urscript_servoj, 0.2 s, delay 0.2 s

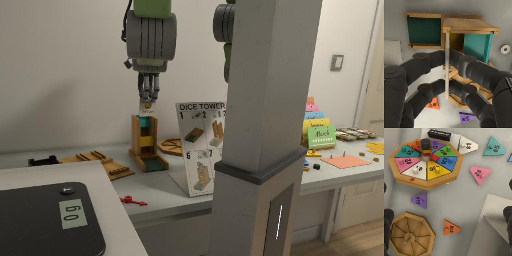R joints 74 -44 74 99 125 141 -117, 174 -530 314, 9 -33 -94, -97 18 -16, 126, tips 18 -74 147, 18 74 147, -18 74 147, -18 -74 147. L joints -44 4 59 48 122 144 -39, 426 -132 245, 0 0 -100, 90 -43 0, 0, tips 19 6 146, 18 -8 146, -18 -7 147, -18 7 146. Torso joints 848. Base. Camera -417 687 460, 59 -77 -26, -78 -62 6
servoj([1.2992, -0.7666, 1.2968, 1.7266, 2.1871, 2.4622, -2.0461]) # right
rq_move(0) # right
set_thumb([0.018, -0.074, 0.147]) # right
set_index([0.018, 0.074, 0.147]) # right
set_middle([-0.018, 0.074, 0.147]) # right
set_ring([-0.018, -0.074, 0.147]) # right
servoj([-0.7640, 0.0749, 1.0234, 0.8398, 2.1367, 2.5209, -0.6865]) # left
rq_move(255) # left
set_thumb([0.019, 0.006, 0.146]) # left
set_index([0.018, -0.008, 0.146]) # left
set_middle([-0.018, -0.007, 0.147]) # left
set_ring([-0.018, 0.007, 0.146]) # left
set_torso([0.848])
set_base([0.000, 0.000, 0.0000])

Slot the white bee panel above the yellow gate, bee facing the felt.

servoj([1.2981, -0.7633, 1.2965, 1.7231, 2.1866, 2.4620, -2.0452]) # right
servoj([-0.7614, 0.0837, 0.9935, 0.8504, 2.1576, 2.4947, -0.6681]) # left
set_thumb([0.019, -0.012, 0.137]) # left
set_index([0.018, 0.015, 0.133]) # left
set_middle([-0.018, 0.017, 0.133]) # left
set_ring([-0.018, -0.017, 0.133]) # left
